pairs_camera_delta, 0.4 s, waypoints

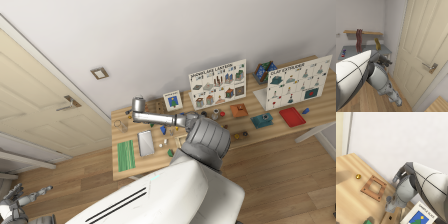R -199 -36 1101, 13 44 89, -37 -81 45, 30, tips 14 18 125, 16 82 124, 7 47 80, -11 43 71. L -546 307 614, 1 -23 97, 100 -4 -2, 104, tips 9 10 133, 25 -112 135, 7 -113 135, -11 -113 131. Base. Camera 1853, -15 -49 -86

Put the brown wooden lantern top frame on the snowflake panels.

R: position x=-10 y=+32 z=+92 rotation rx=-3.3 ry=+1.2 rz=-0.1 grip=-6 thumb thumb_x=+1 thumb_y=+3 thumb_z=-3 index index_x=+1 index_y=-5 index_z=-1 middle middle_x=+0 middle_y=+0 middle_z=+1 ring ring_x=+0 ring_y=+0 ring_z=+0 | L: position x=+0 y=+0 z=+0 | base forward=+0 left=+0 turn_left=+0.0
